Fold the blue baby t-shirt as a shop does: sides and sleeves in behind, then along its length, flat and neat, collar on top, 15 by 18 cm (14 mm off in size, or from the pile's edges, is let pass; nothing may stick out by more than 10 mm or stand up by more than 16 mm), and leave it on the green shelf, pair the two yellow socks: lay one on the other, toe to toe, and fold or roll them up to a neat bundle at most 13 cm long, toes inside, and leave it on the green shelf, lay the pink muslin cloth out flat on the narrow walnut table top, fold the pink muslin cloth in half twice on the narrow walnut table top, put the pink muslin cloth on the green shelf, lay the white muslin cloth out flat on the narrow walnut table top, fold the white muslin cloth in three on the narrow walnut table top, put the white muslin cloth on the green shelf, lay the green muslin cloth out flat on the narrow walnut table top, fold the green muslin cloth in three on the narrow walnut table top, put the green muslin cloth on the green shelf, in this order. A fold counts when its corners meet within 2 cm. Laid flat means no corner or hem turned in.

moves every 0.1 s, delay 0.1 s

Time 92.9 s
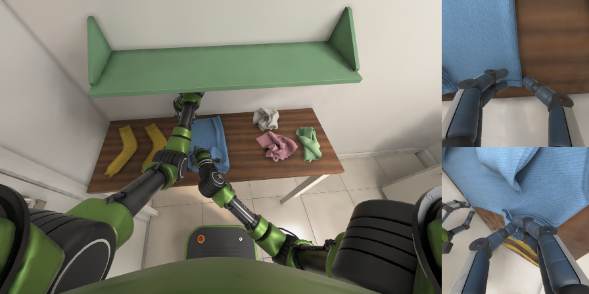C558 R469669342457573554496558418000t500494646i512503647m488503648e558656244 L455672400499600503400499506024t500521645i512480646m488480647e458627312

L502500502
hold
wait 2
L500500500
L500501500500499500500
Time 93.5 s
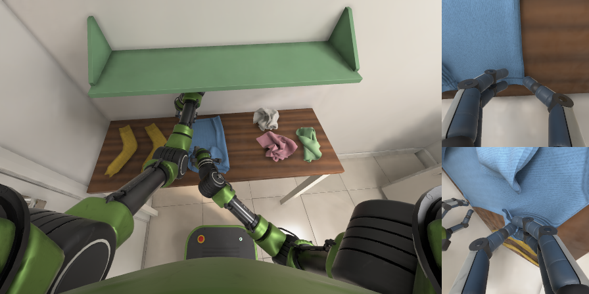C558 R469669342457573553496558418000t500494646i512503647m488503648e558656244 L455673400500600504400499506024t500521645i512480646m488480647e458627312

L500504500
L500506500
L499508500499499500500
L499510500
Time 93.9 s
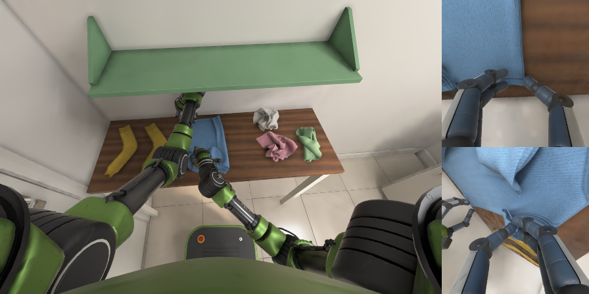C558 R469669342457573553496558418000t500494646i512503647m488503648e558656244 L455674401500600503400499505024t500521645i512480646m488480647e458626313

L499510500
L499509500499499500500
L499507500
L499505500
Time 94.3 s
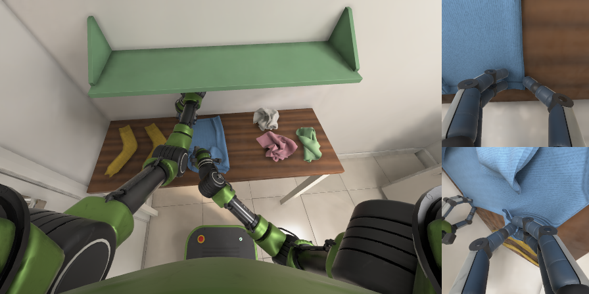C558 R469669342457573553496558418000t500494646i512503647m488503648e558656244 L455678401500600502400499504024t500521645i512480646m488480647e458625314

hold
hold
hold
L501502499t500498500i500501501m500502501
